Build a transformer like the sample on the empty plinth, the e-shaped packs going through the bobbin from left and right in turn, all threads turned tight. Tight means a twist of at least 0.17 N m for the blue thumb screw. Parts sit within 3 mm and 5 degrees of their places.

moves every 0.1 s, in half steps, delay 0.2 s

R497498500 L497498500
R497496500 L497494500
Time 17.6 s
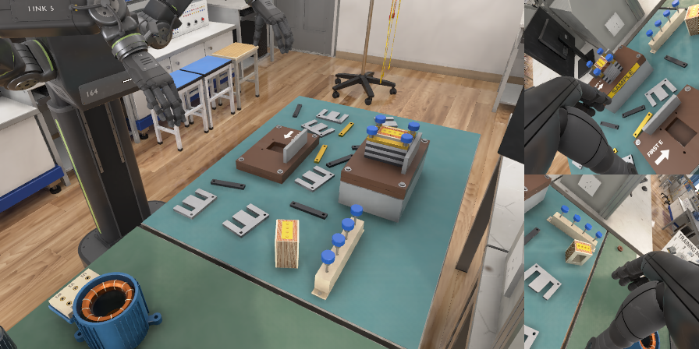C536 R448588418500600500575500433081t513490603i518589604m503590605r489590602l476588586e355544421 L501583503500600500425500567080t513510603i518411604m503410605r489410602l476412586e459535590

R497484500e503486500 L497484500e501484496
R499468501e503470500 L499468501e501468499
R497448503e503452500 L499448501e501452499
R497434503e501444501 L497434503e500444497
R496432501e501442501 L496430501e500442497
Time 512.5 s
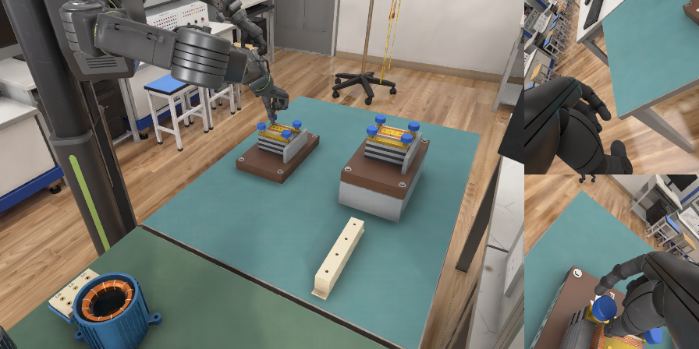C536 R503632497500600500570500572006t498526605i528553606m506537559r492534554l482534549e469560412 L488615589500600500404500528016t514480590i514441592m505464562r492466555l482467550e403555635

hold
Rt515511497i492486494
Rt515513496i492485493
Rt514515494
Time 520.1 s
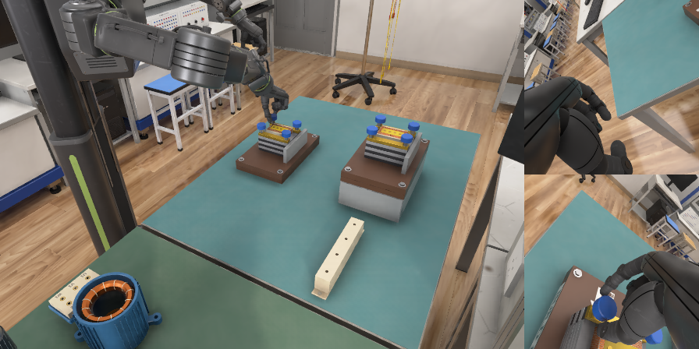C536 R503632497500600500569500572013t503521605i524557606m506537559r492534554l482534549e469560412 L488615589500600500404500528016t514480590i514441592m505464562r492466555l482467550e403555635

Rt514517497i490483494
Rt516511498i492487495
hold
Rt515513497i495486494
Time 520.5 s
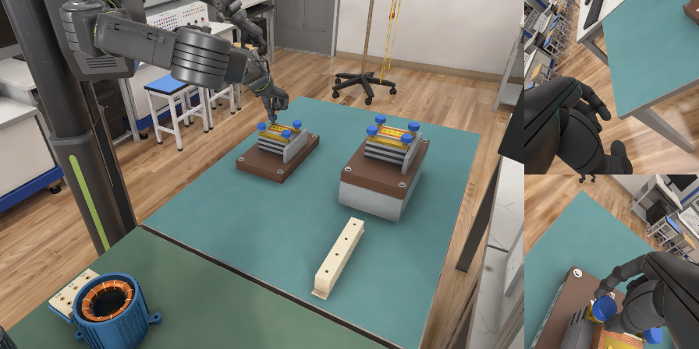C536 R503632497500600500569500572001t501529605i525550606m506537559r492534554l482534549e469560412 L488615589500600500404500528016t514480590i514441592m505464562r492466555l482467550e403555635

Rt514515495i494485493
Rt514516494i494484493
Rt513518493i494483492
hold
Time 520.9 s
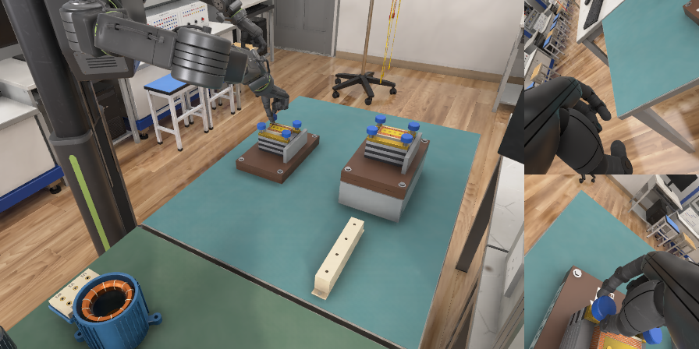C536 R503632497500600500569500572006t505526605i522552606m506537559r492534554l482534549e469560412 L488615589500600500404500528016t514480590i514441592m505464562r492466555l482467550e403555635

Rt511520492
Ri501480493
Rt503499499i498501500
Rt502496500i497504500
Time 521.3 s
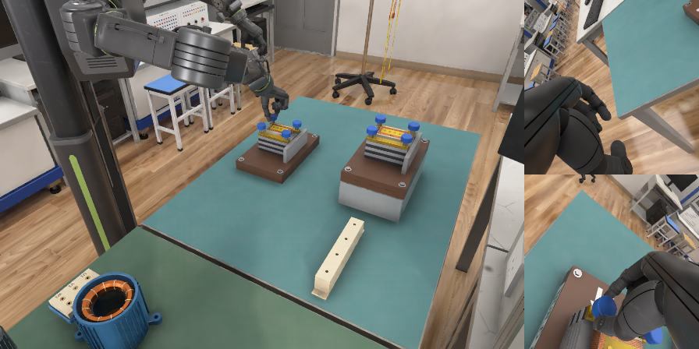C536 R503632497500600500569500572010t512524605i514555606m506537559r492534554l482534549e469560412 L488615589500600500404500528016t514480590i514441592m505464562r492466555l482467550e403555635

Rt501496500i497504500
Rt496497500i503503500
Rt489500500i510500500
Rt485505500i515495500
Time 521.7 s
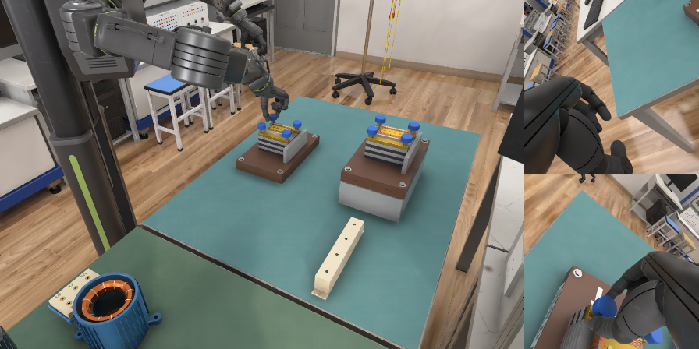C536 R503632497500600500569500572014t515521605i512558606m506537559r492534554l482534549e469560412 L488615589500600500404500528016t514480590i514441592m505464562r492466555l482467550e403555635

Rt486507500i512493500
Rt495510500i504491499
Rt506514499i495487497
Rt514517497i491483494
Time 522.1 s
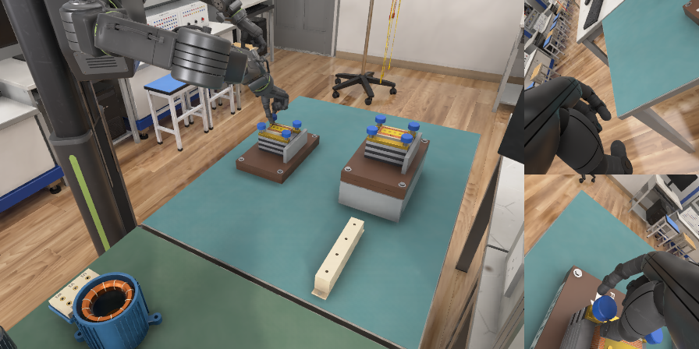C536 R503632497500600500570500572011t500523605i527555606m506537559r492534554l482534549e469560412 L488615589500600500404500528016t514480590i514441592m505464562r492466555l482467550e403555635

Rt516511498
Rt516511498
Rt515512497i492486494
Rt515514496
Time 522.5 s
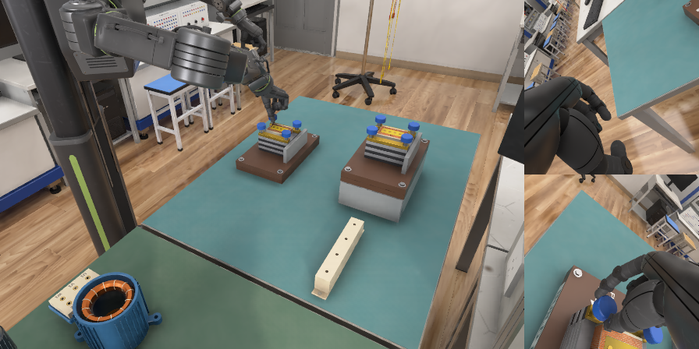C536 R503632497500600500570500572002t501529605i525550605m506537559r492534554l482534549e469560412 L488615589500600500404500528016t514480590i514441592m505464562r492466555l482467550e403555635

Rt514515494i492485493
Rt514518493
Rt512519492
Rt510521492i499481493
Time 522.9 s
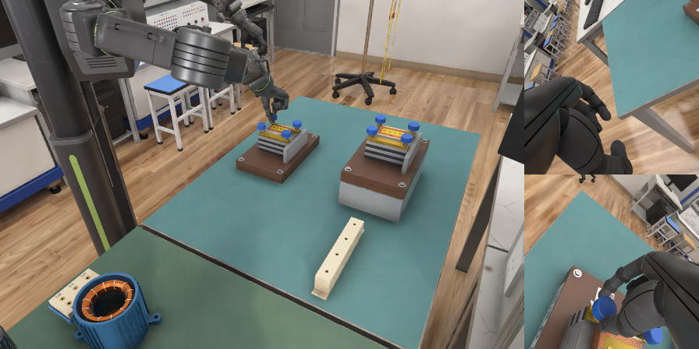C536 R503632497500600500569500572008t506525605i520553606m506537559r492534554l482534549e469560412 L488615589500600500404500528016t514480590i514441592m505464562r492466555l482467550e403555635

hold
Rt502500500i497500500
Rt501497500i498503500
Rt502496500i499505500
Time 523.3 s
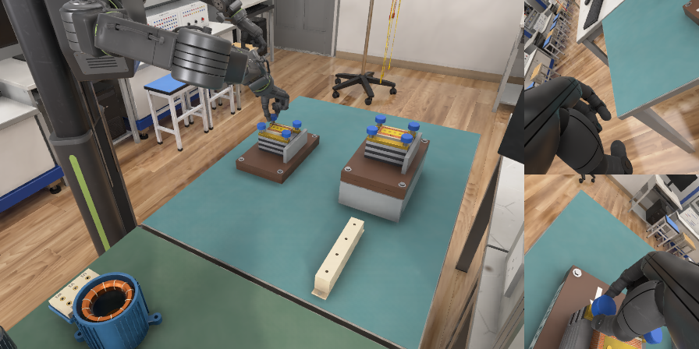C536 R503632497500600500569499572010t514523605i514555606m506537559r492534554l482534549e469560412 L488615589500600500404500528016t514480590i514441592m505464562r492466555l482467550e403555635

Rt499497499i501503499
Rt492499499i507501499
Rt485503500i513497500
Rt484507500i514493500
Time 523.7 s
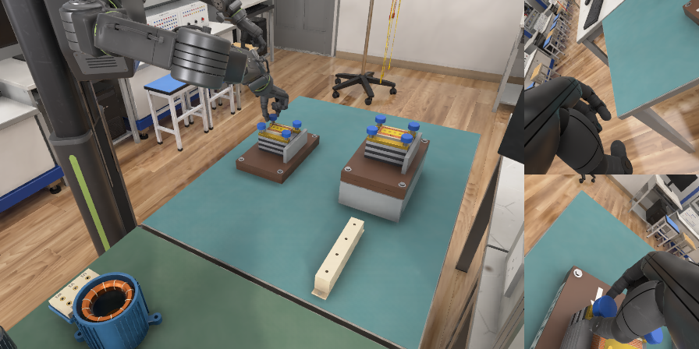C536 R503632497500600500569500572015t515520605i513559606m506537559r492534554l482534549e469560412 L488614589500600500404500528016t514480590i514441592m505464562r492466555l482467550e403555635

Rt491508500i508492500
Rt502512499i499489498
Rt511516498i492484496
Rt514517497i491483494
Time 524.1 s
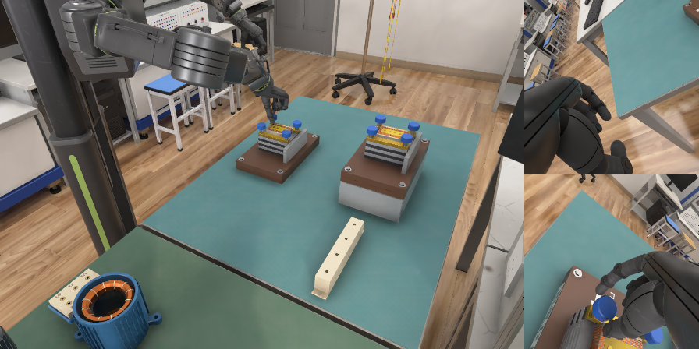C536 R503632497500600500570500572008t498525605i528553606m506537559r492534554l482534549e469560412 L488615589500600500404500528016t514480590i514441592m505464562r492466555l482467550e403555635

Rt516511498i493487495
Ri492487494
Rt515512496i491486493
Rt515514495
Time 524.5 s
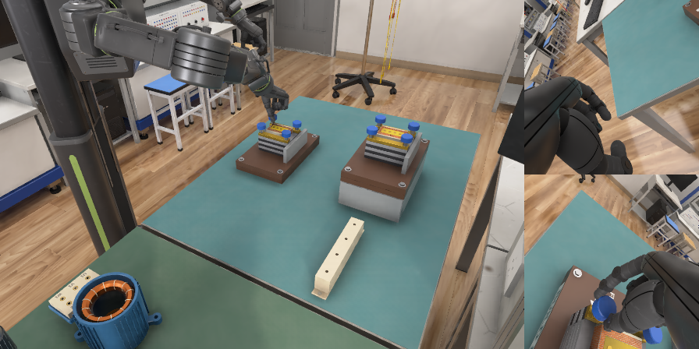C536 R503632497500600500570500572001t501529605i526549606m506537559r492534554l482534549e469560412 L488615589500600500404500528016t514480590i514441592m505464562r492466555l482467550e403555635

Rt514516494
Rt513519493i496483493
Ri497482493
Rt511521492
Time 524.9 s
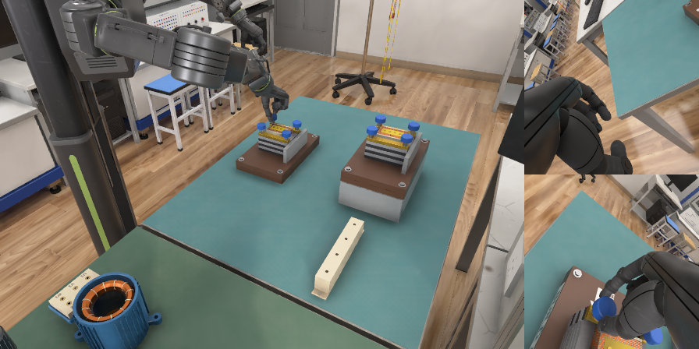C536 R503632497500600500569500572008t507524605i519553606m506537559r492534554l482534549e469560412 L488615589500600500404500528016t514480590i514441592m505464562r492466555l482467550e403555635

hold
Rt504499500i496502500
Rt503496500i496505500
Rt501496499
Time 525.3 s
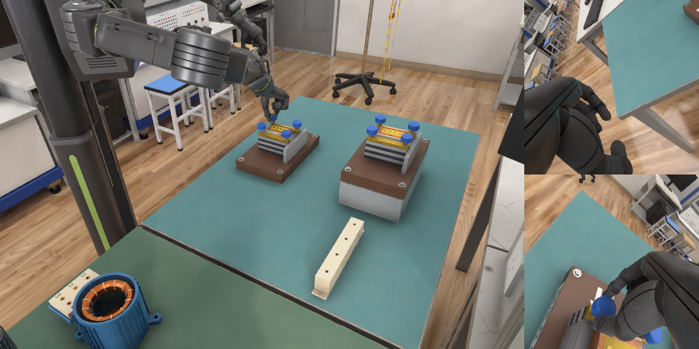C536 R503632497500600500569499572010t513523605i516555606m506537559r492534554l482534549e469560412 L488615589500600500404500528016t514480590i514441592m505464562r492466555l482467550e403555635

R499500499t495497499i504502499
Rt488501500i511498500
Rt484506500i514494500
Rt488508500i511493500
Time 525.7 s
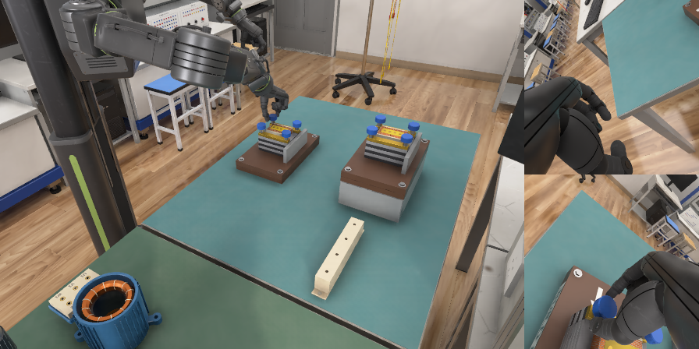C536 R503632497500600500570500572016t514520604i514559606m506537559r492534554l482534549e469560412 L488615589500600500404500528016t514480590i514441592m505464562r492466555l482467550e403555635

Rt497510500i503491499
Rt508514499i494486497
Rt514517497i490482494
Rt515510498i492486495
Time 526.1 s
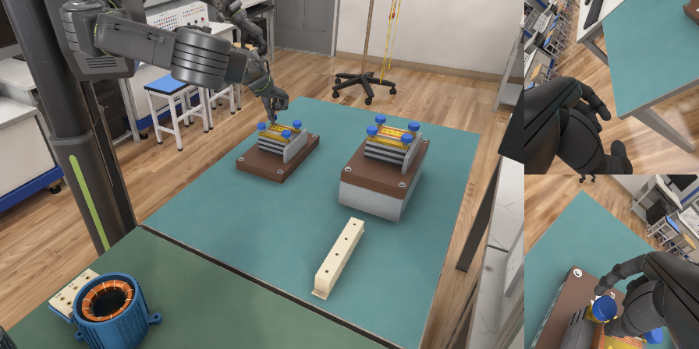C536 R503632497500600500570500572005t499527605i528552606m506537559r492534554l482534549e469560412 L488615589500600500404500528016t514480590i514441592m505464562r492466555l482467550e403555635

Ri493487494
Rt515511497
Rt514513496i492485493
Rt514515494i492485492
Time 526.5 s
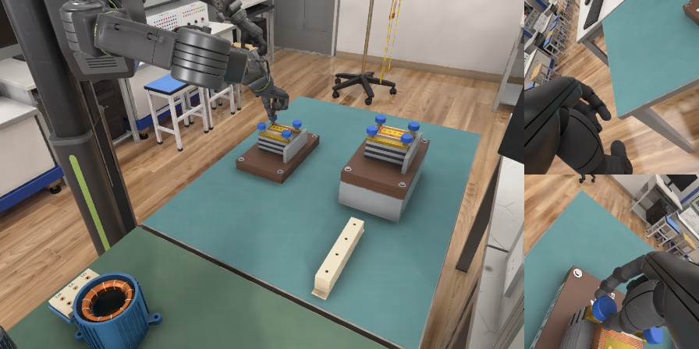C536 R503632497500600500569499572002t503528605i525550606m506537559r492534554l482534549e469560412 L488615589500600500404500528016t514480590i514441592m505464562r492466555l482467550e403555635

Rt514516493
Rt512519492i497482492
Ri499481493
hold
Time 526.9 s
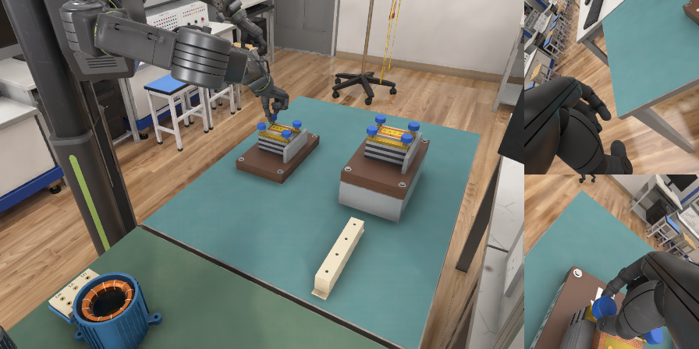C536 R503632497500600500569500572009t510524605i517554606m506537559r492534554l482534549e469560412 L488615589500600500404500528016t514480590i514441592m505464562r492466555l482467550e403555635

Rt502500499i499501500
Rt501496499i500503500
Rt500495500i499504500
Rt497497500i502503500
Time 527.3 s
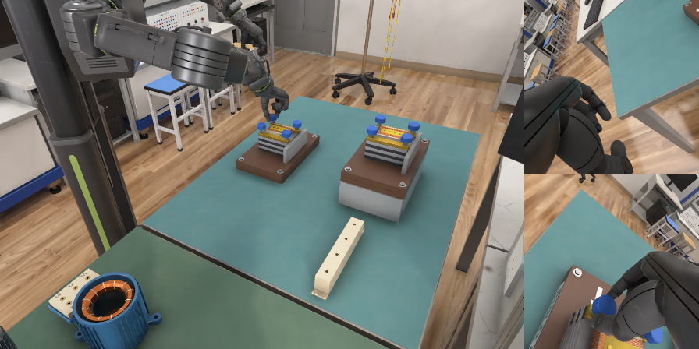C536 R503632497500600500569500572010t515523605i512556606m506537559r492534554l482534549e469560412 L488615589500600500404500528016t514480590i514441592m505464562r492466555l482467550e403555635

Rt490500500i509500500
Rt485504500i514496500
Rt485507500i513493500
Rt493509500i506492499
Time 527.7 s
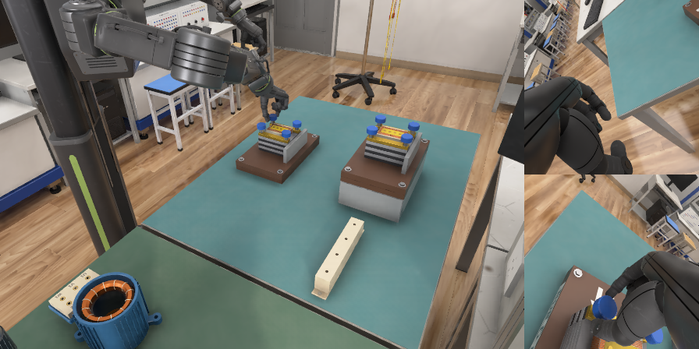C536 R503632497500600500570500572016t512519604i516559606m506537559r492534554l482534549e469560412 L488615589500600500404500528016t514480590i514441592m505464562r492466555l482467550e403555635

Rt504513500i497488498
Rt512517498i491483495
Rt514516497i491483494
Rt514509498i493487495
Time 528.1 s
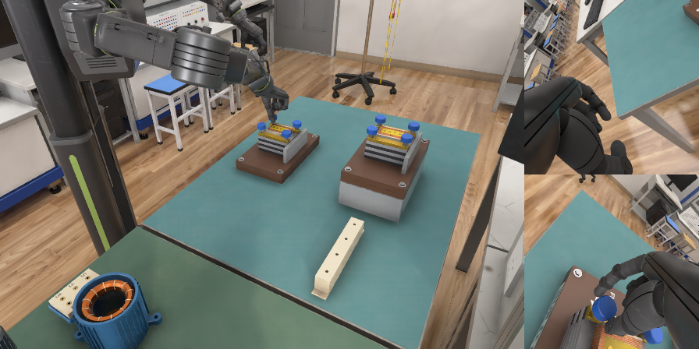C536 R503632497500600500570500572002t500529605i527550605m506537559r492534554l482534549e469560412 L488615589500600500404500528016t514480590i514441592m505464562r492466555l482467550e403555635

Rt515509497i493487494
Rt515510496i492486493
Rt514513495
Rt513515494
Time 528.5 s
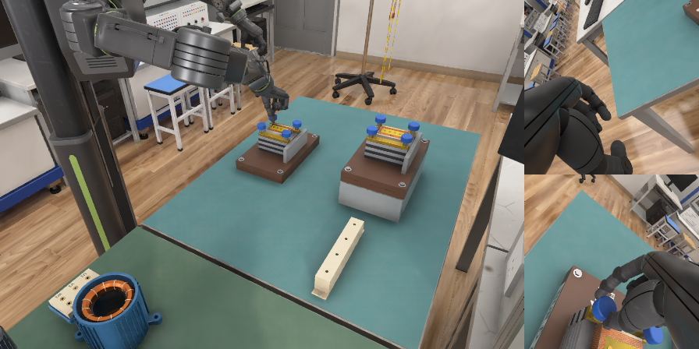C536 R503632497500600500569499572001t503529605i524550606m506537559r492534554l482534549e469560412 L488615589500600500404500528016t514480590i514441592m505464562r492466555l482467550e403555635

Rt513517493i495483492
Rt512518493
Rt511519493i496481493
hold
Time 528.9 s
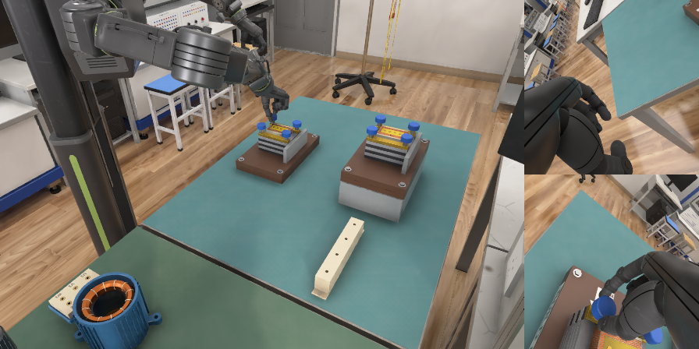C536 R503632497500600500569499572007t508525605i520553606m506537559r492534554l482534549e469560412 L488615589500600500404500528016t514480590i514441592m505464562r492466555l482467550e403555635

Rt503498500i497502500
Rt501495500i500505500
Rt499495500
Rt493497500i506502500
